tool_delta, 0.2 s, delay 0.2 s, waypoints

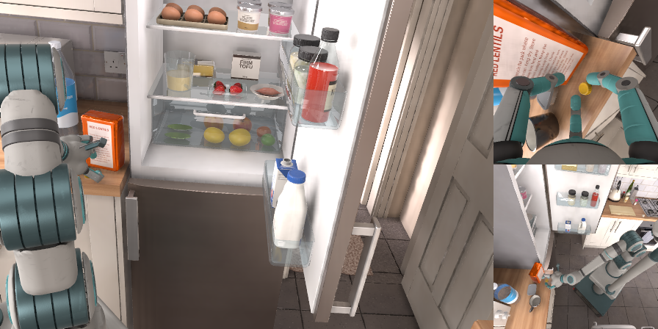R -400 688 1143, 15 64 75, -12 77 -63, 46, tips 0 -33 179, 28 17 179, -28 16 179. Camera 723, 5 49 87, 100 -10 0

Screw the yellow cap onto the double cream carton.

R500507506500500501500t500500500i500500500m500500500
